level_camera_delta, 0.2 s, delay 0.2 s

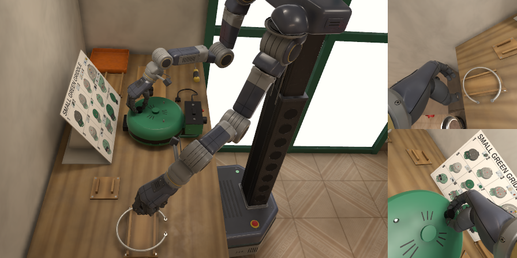R -155 970 1119, 0 100 1, -86 0 -51, 19, tips 14 28 124, 24 63 126, 6 62 125, -10 42 57, -22 42 51. L -53 884 581, 0 100 0, 95 0 32, 42, tips 15 -18 124, 23 -75 126, 6 -75 125, -10 -40 66, -21 -39 60. Base. Camera 1092, 5 69 72, 100 -8 0

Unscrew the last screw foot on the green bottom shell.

R502500501500406499485t501516495i498487496m500491496r500501499l500500500 L501500500500500500501t500500500i500500500m500500500r500500500l500500499 B500500500
